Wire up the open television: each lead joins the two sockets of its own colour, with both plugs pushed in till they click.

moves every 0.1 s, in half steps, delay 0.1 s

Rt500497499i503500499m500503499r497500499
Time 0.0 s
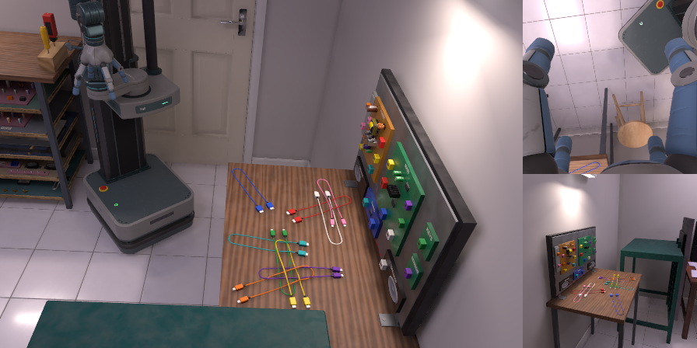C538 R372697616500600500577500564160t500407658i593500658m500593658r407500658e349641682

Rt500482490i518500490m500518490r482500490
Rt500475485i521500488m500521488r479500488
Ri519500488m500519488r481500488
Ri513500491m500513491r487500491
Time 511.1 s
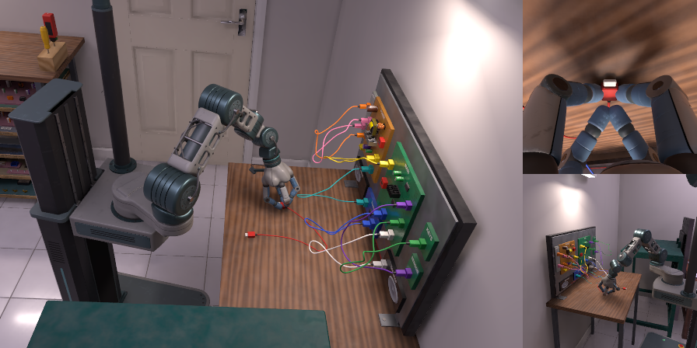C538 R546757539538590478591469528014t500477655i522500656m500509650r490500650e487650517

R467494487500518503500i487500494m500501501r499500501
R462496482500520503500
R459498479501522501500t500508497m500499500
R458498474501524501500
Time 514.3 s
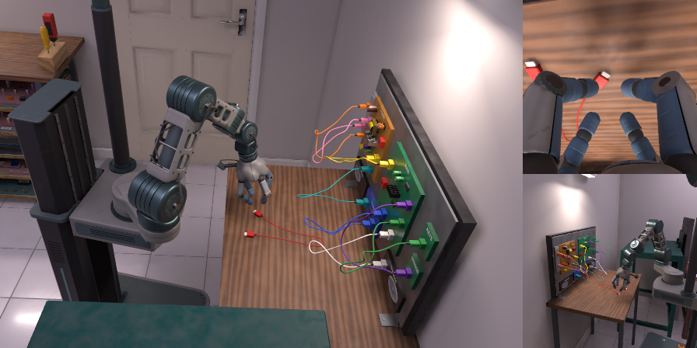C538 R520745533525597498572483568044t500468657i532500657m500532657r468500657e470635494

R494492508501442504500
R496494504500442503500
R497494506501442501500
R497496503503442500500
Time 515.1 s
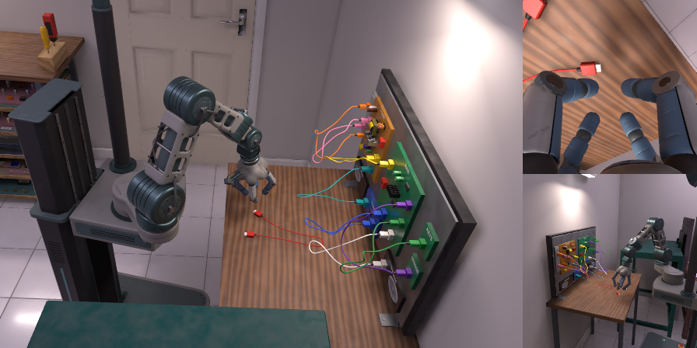C538 R518743536517597519496482598044t500468657i532500657m500532657r468500657e470631485

R503500494508442497500
R503500494510442496500
R504500493511444497500
R506502492513444499500e520516480
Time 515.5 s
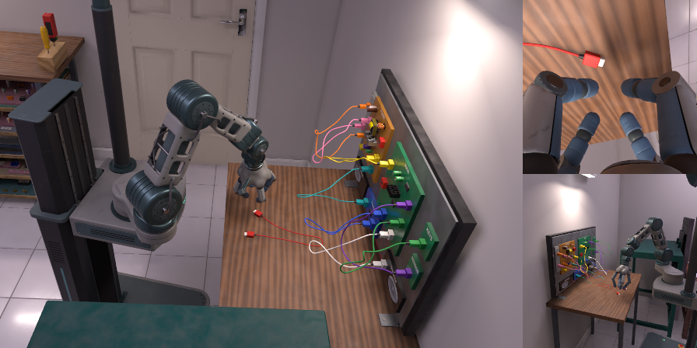C538 R518742535509595530456477587044t500468657i532500657m500532657r468500657e472632481

R507504490516444499500
R507504487517444500500
R507504487518444504500
R510506487520444506500
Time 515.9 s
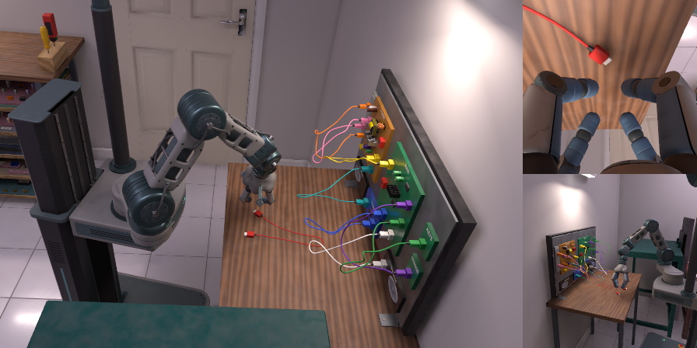C538 R519743533495591541425469559045t500468657i532500657m500532657r468500657e478635478

R511506483521446507500
R511508483521446510500
R511508483520446511500
R513510484520446511500
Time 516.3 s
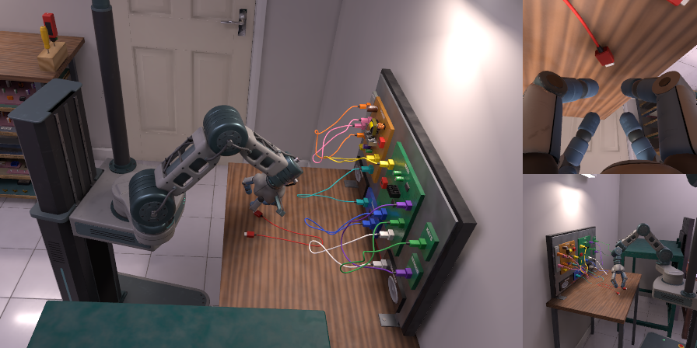C538 R521744530471583547411458520045t500468657i532500657m500532657r468500657e492644475

R513508484521448513500
R513510484520452514500
R511508486516458513500
R507508490513466510500
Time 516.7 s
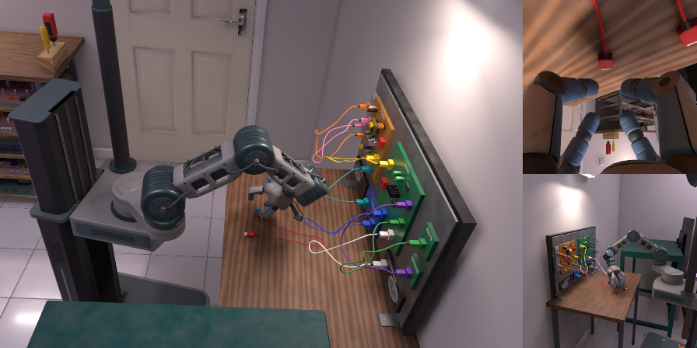C538 R523745527447573544415451481045t500468657i532500657m500532657r468500657e510657475

R504504496507480504500
hold
hold
hold
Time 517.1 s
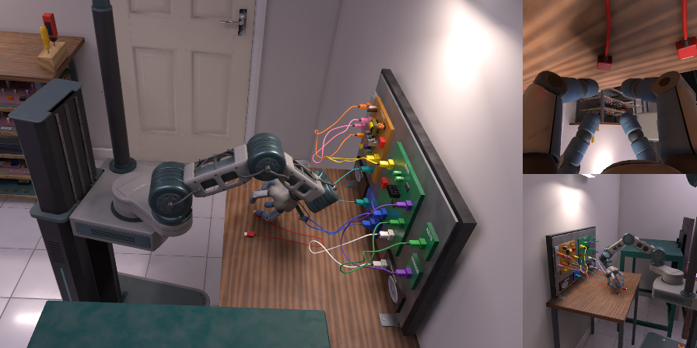C538 R523746525440570540420449468045t500468657i532500657m500532657r468500657e518663478

hold
R494514508500512503500
R491528517500522503500
R491534514500522500500
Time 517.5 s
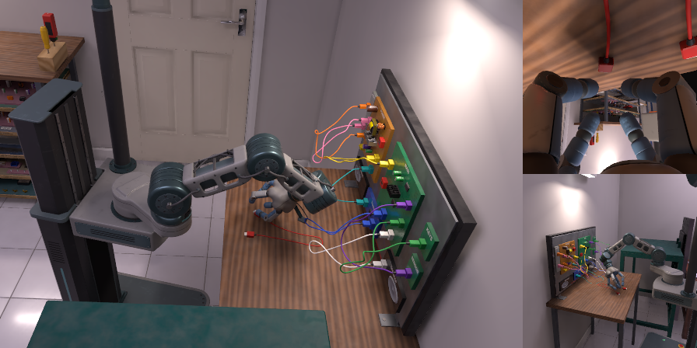C538 R523747526441569541419449471045t500468657i532500657m500532657r468500657e518663477

R496534510500516497500
R499532504
R499526501500502500500
R500516500
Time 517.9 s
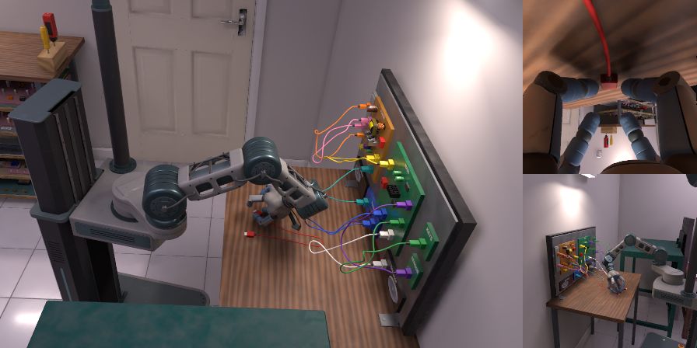C538 R522754529446569548416449480045t500468657i532500657m500532657r468500657e516665476

hold
Ri501500500
Rt500498500
Rt500498501i502500500
Rt500503500i496500500m500496500r505500500
R503504500t500503501
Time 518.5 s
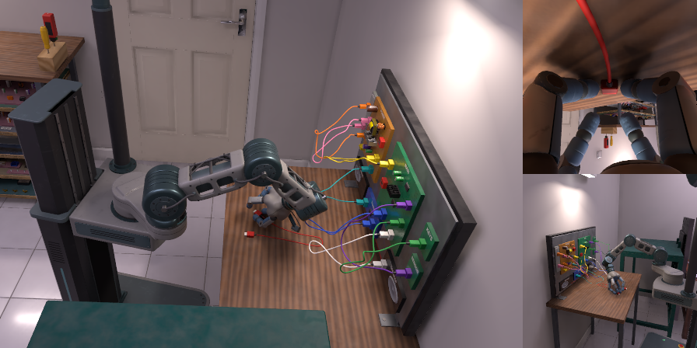C538 R522756529446569548416449480044t500469657i531500657m500532657r468500657e516666476

R503506500t500504500m500496500
R501506499t500503500i496500500m500496500r505500500
Rt500503500m500496500r504500500
R500506500t500499501i501500501m500499500r501500500
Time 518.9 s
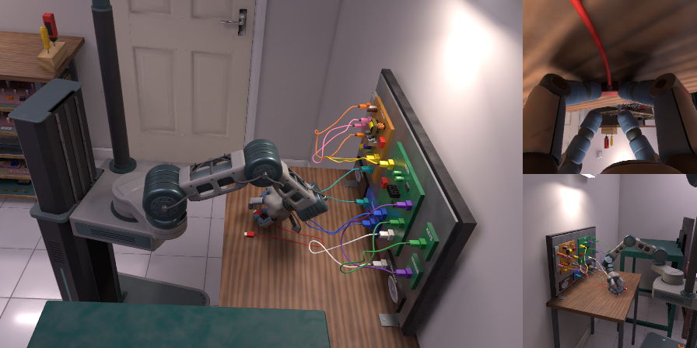C538 R522757529446569548416449480034t500474657i526500657m500528657r473500657e517667476

R500506500t500512494i481500491m500480490r520500490
R500508500t500524486i464500477m500464476r536500476
R499508501t500527483i459500471m500461472r539500471
R499506501t500524486i463500475m500478484r523500483
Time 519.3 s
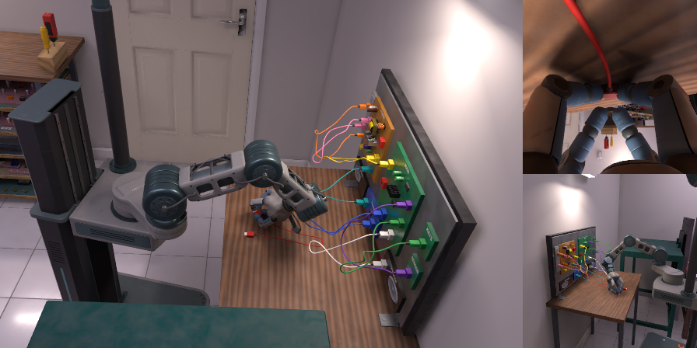C538 R523757529446569548416449480015t500477655i523500656m500511650r490500650e517667476

R499506501t500522487i465500476m500481486r519500486
Ri465500477m500481487
Rt500522488
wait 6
Ri466500478m500482487r518500487
hold
R499508501
hold
hold
Rt500520491m500508507r491500507
hold
Rm500508506r491500506
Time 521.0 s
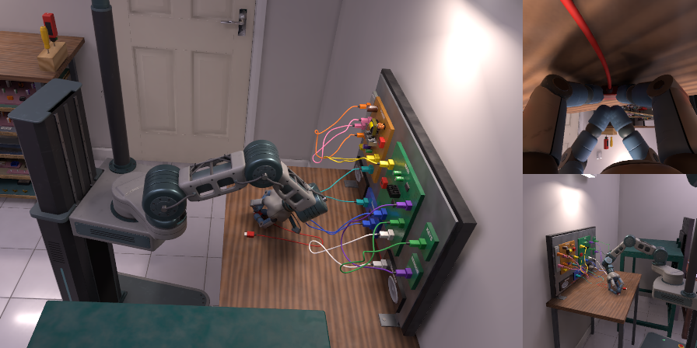C538 R522758529446569548416449480013t500478655i522500655m500510650r491500650e517668476

Rt500520490m500507504r493500504
hold
hold
hold
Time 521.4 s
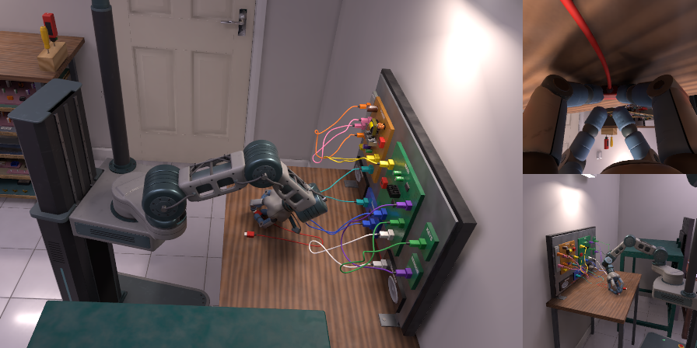C538 R522758529447569548416449480022t500478655i522500655m500519657r481500657e517667476

hold
hold
R500482503499502501500
R503454503499504501500
R507428504499514499500
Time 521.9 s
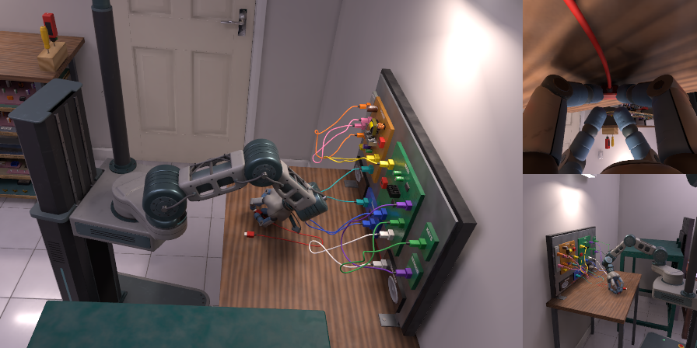C538 R523757529447569548416449481024t500477655i522500655m500520657r480500657e516667476

R511420509499528499500
R518424513497542497500
R524430516496552499500
R527436516496556499500
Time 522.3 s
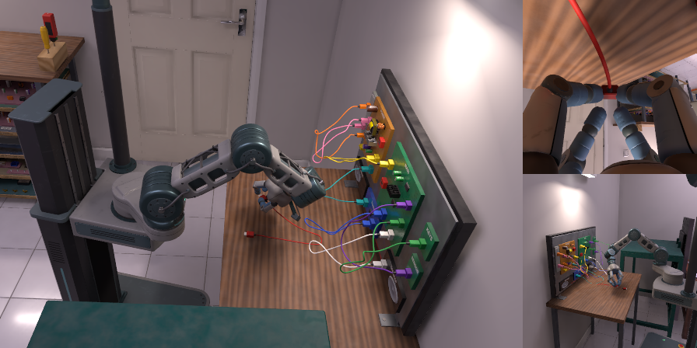C538 R526739531461571558413450503024t500477655i522500655m500520657r480500657e508654473

R528440511496556499500
R531442509496554499500
R533444504497554497500
R534448500499556499500
